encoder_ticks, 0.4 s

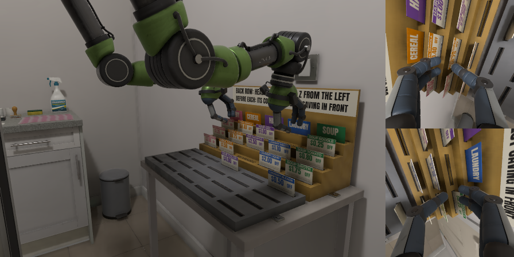R joints -5 21 83 11 -108 7, 660 -137 157, 56 15 -81, 83 -10 56, 20, tips 0 -12 145, 12 25 147, -12 25 147. L joints -4 19 85 11 -110 7, 639 142 149, 53 -15 -83, -85 -9 -53, 20, tips 0 12 145, 12 -25 147, -12 -24 147. Torso joints 791. Base. Camera 23 -636 305, 50 84 -20, 86 -51 -1
1991,2288,2990,2175,817,2131,20,0,-12,145,12,25,147,-12,25,147,1997,2261,3018,2176,791,2129,20,0,12,145,12,-25,147,-12,-24,147,791,0,0,2048

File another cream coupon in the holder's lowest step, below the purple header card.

2041,2155,3104,2169,809,2081,20,0,-12,145,12,25,147,-12,25,146,1875,2175,3084,2189,835,2247,19,0,12,146,12,-25,147,-12,-24,147,791,0,0,2048
